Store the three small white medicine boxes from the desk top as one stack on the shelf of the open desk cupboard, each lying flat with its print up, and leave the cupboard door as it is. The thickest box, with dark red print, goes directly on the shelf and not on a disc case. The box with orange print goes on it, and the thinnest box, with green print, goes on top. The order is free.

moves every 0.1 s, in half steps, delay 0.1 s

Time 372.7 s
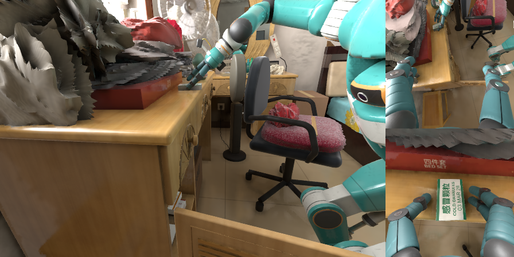C521 R497520423428568513508489599073t500454646i512544646m488544646e581457471 L500473312507565576589530467126t500575645i512426647m488426647e530492233

Rt500511500i500488500m500488500
Rt500512500i500488500m500488500
Rt500512500i500488500m500488500
Rt500500499i500488500m500501500
Rt500502499i500500499m500498500
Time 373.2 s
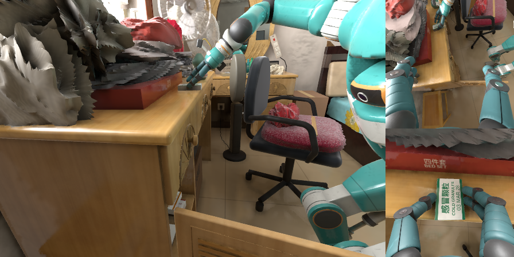C521 R497520423428568514508489599048t500466646i512529647m488533647e581457471 L500473312507565576589530467126t500575645i512426647m488426647e530492233

Rt500506498i500501499m500494498
Rt500510498i500500499m500491498
Rt500510498m500491498
Ri500497499m500490498
R500492500m500489498e500492496
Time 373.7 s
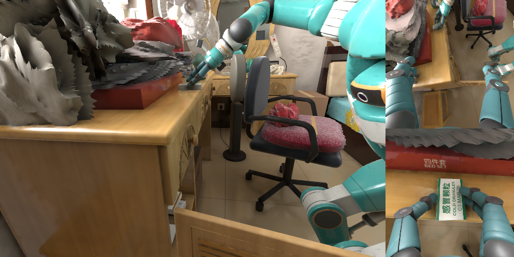C521 R497520423428568514508489599044t500468645i512525645m488535647e581457471 L500473312507565576589530467126t500575645i512426647m488426647e530492233

R500482500i500498500e504484496
R500466500e510488500
R500460500e512490501
R500472500
hold
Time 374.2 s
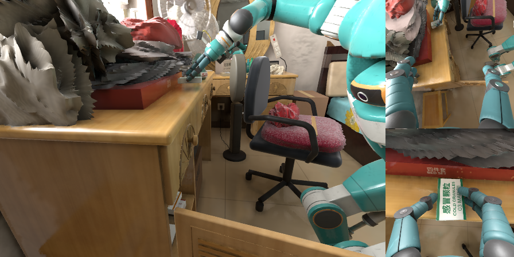C521 R497513423428568514509489599043t500468645i512523645m488535647e583454471 L500473312507565576589530467126t500575645i512426647m488426647e530492233

hold
hold
R511496484500502498500
R523492465500504496500
R534488445500506492500
R543490428498508490500
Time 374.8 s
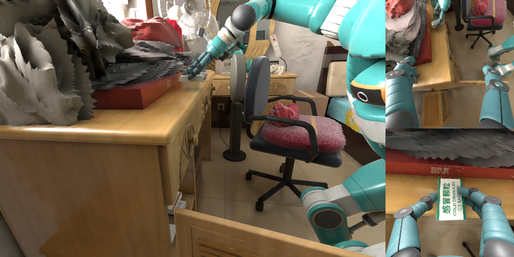C521 R499512419429569514510489599043t500468645i512523645m488535647e581452470 L500473312507565576589530467126t500575645i512426647m488426647e530492233

R550494414498510490500e436464449
R556504406498510490500e423462431
R554518406498510490500e417470419
R550534408498510492500
R541554416500510494500
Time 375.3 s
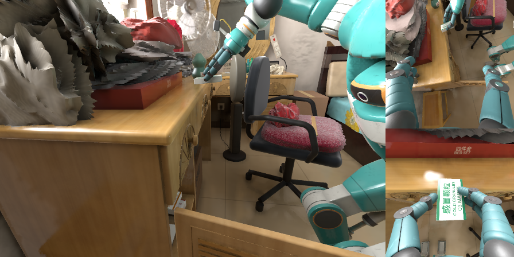C521 R514513394437576519518491598043t500468645i512523645m488535647e559444450 L500473312507565576589530467126t500575645i512426647m488426647e530492233

R533572425500508496500
R520590441500506500500
R508602456500506502500e432568415
R497606468500504504500e447576428
R489608476502502506500e458586444 Le500498500
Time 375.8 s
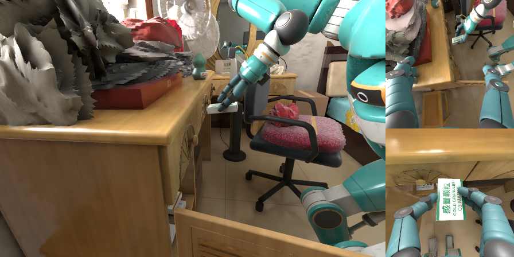C521 R520533379440576523524490596043t500468645i512523645m488535647e541454430 L500473312507565576589530467126t500575645i512426647m488426647e530493233

R483608487502502508500e468592457
R482612491502500508500e478594459
R478610495502500508500e487590467
R472610499502500510500e493586470
R468608503502500510500e499584474
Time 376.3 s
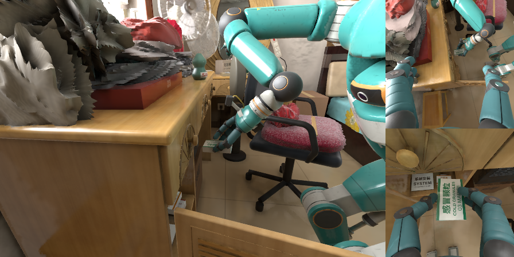C521 R514566375434571526527489596043t500468645i512523645m488535647e532483416 L500473312507565576589530467126t500575645i512426647m488426647e530492233

R466606503502500510500e503580476
R462604506502500510500
R456602508502498510500
R448598510502498510500
R442592512502498508500
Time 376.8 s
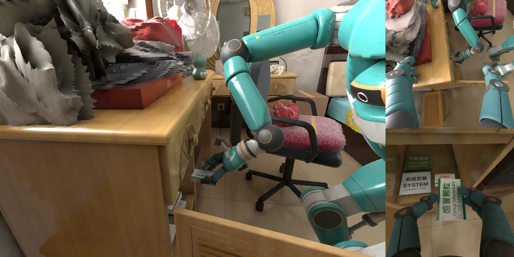C521 R504591376429564528528489595043t500468645i512523645m488535647e534501411 L500473312507565576589530467126t500575645i512426647m488426647e530492233

R433578515
R425562519500496502500e513536485
R425544519498496498500
R429528519496496492500
R439516515496496490500
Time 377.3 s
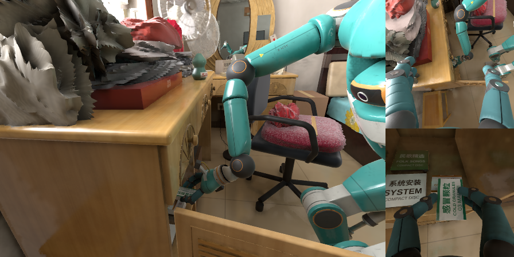C521 R486610380426561527526488596043t500468645i512523645m488535647e538514406 L500473312507565576589530467126t500575645i512426647m488426647e530492233

R447506514498496490500
R460502510498498492500
R472500507498498494500
R486500503
hold
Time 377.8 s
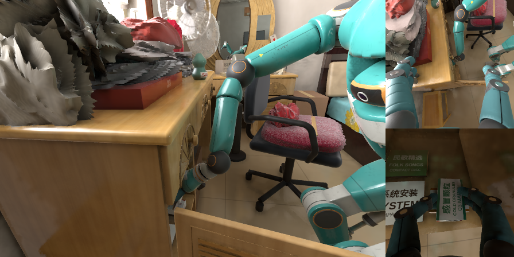C521 R473613384430568524522489597043t500468645i512523645m488535647e538513407 L500473312507565576589530467126t500575645i512426647m488426647e530492233

hold
hold
R500502500
R502506500498502500500
R502510498
R502510498
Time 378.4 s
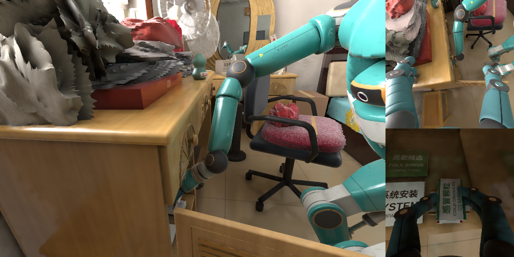C521 R473613384430568524523489597043t500468645i512523645m488535647e539514406 L500473312507565576589530467126t500575645i512426647m488426647e530492233

R500508500
R500506502
R500506500
R500508500
R500510500
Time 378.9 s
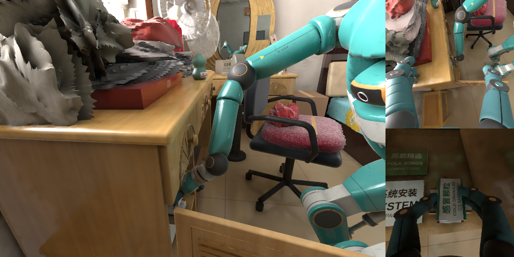C521 R473615383430568524523489597043t500468645i512523645m488534647e539516406 L500473312507565576589530467126t500575645i512426647m488426647e530492233

R502498500
hold
hold
hold
hold
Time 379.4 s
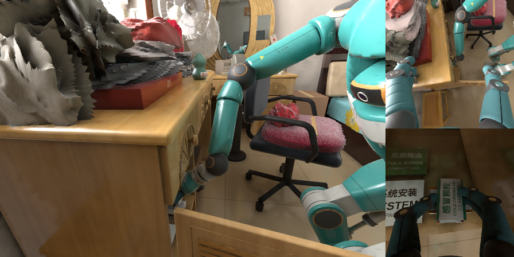C521 R473615383430568524523490597043t500469645i512523645m488535647e539516406 L500473312507565576589530467126t500575645i512426647m488426647e530492233

hold
Rt500504500m500494499
Rt500501500m500499500
Rt500499500i500502500m500502500
Rt500497500i500503500m500503500
Rt500496500i500505500m500503500
Rt500492500i500513501m500507500
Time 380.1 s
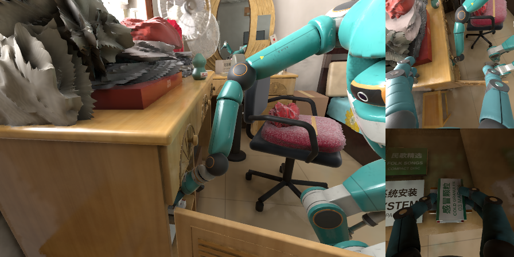C521 R473615383430568524523490597049t500465645i512525645m488538647e539516406 L500473312507565576589530467126t500575645i512426647m488426647e530492233

Rt500490500i500517501m500509500
Ri500515501m500505500
Rm500501500
hold
R506498500
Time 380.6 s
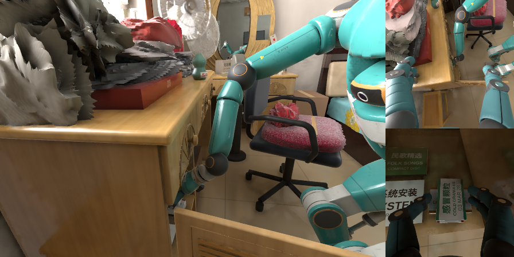C521 R473615383430568524523490597070t500456645i512542647m488544647e539516406 L500473312507565576589530467126t500575645i512426647m488426647e530492233

R520496495
R538492490
R559490485
R577488481
R589486478
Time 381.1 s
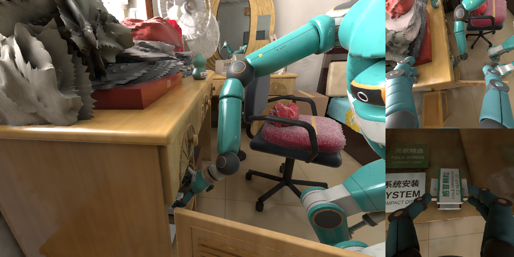C521 R483613381430568523522490597071t500456645i512543647m488544647e538514408 L500473312507565576589530467126t500575645i512426647m488426647e530492233

R597480476502500500500e496492500
R597474476e496490496
R587472478e498494496
R569476483e500498496
R551482486
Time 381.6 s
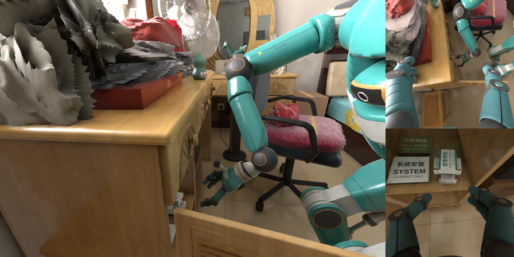C521 R509607375430568524523490597071t500456645i512543647m488544647e538512409 L500473312507565576589530467126t500575645i512426647m488426647e530492233

R536488490
R520494495
R508498498
hold
hold
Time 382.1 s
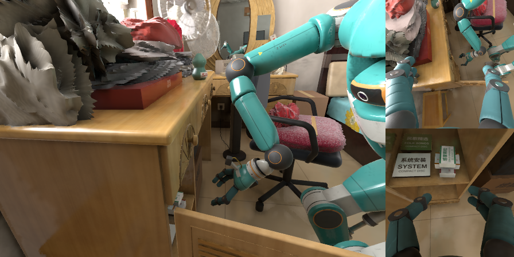C521 R514605373430568524523489597071t500456645i512543647m488544647e538512408 L500473312507565576589530467126t500575645i512426647m488426647e530492233

hold
hold
hold
hold
hold
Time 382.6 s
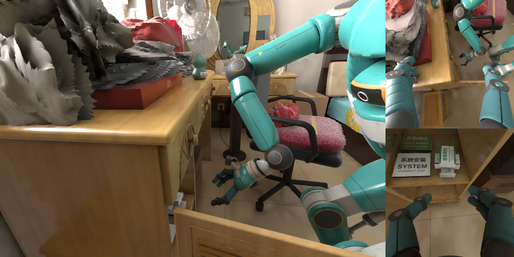C521 R514605373430568524523489597071t500456645i512543647m488544647e538512408 L500473312507565576589530467126t500575645i512426647m488426647e530492233

hold
hold
hold
hold
hold
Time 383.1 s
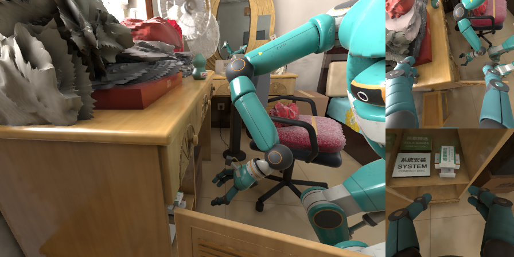C521 R514605373430568524523489597071t500456645i512543647m488544647e538512408 L500473312507565576589530467126t500575645i512426647m488426647e530492233

done
